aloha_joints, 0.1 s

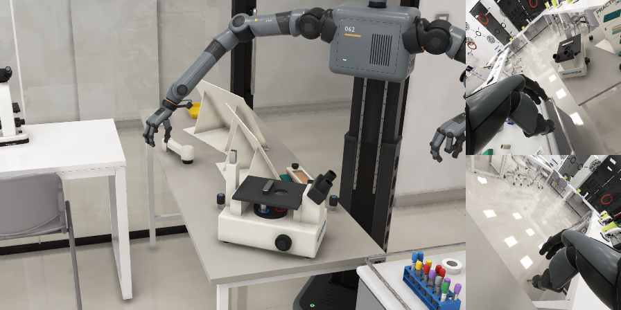R joints -7 85 -39 64 131 -11 -27, 325 -750 124, 1 0 -100, 88 -47 0, 46, tips 16 16 123, 26 78 125, 6 78 125, -13 40 67. L joints -9 70 9 120 87 -65 -22, 480 356 352, 0 -2 -100, -73 69 -1, 45, tips 17 -16 123, 26 -78 125, 6 -78 124, -13 -40 67. Torso joints 884. Base. Camera 2276 550 1059, -82 -41 -39, -45 89 2
[-0.156, 1.218, 0.160, 2.103, 1.520, -1.135, -0.383, 0.47, 0.017, -0.016, 0.123, 0.026, -0.078, 0.125, 0.006, -0.078, 0.124, -0.013, -0.040, 0.067, -0.130, 1.478, -0.675, 1.111, 2.284, -0.191, -0.463, 0.48, 0.016, 0.016, 0.123, 0.026, 0.078, 0.125, 0.006, 0.078, 0.125, -0.013, 0.040, 0.067, 0.884, 0.000, 0.000, 0.000]

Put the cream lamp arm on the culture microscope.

[-0.157, 1.219, 0.162, 2.104, 1.520, -1.135, -0.382, 0.47, 0.017, -0.016, 0.123, 0.026, -0.078, 0.125, 0.006, -0.078, 0.124, -0.013, -0.040, 0.067, -0.402, 1.464, -0.421, 1.158, 2.440, -0.204, -0.683, 0.47, 0.016, 0.016, 0.123, 0.026, 0.078, 0.125, 0.006, 0.078, 0.124, -0.013, 0.040, 0.066, 0.883, 0.000, 0.000, 0.000]
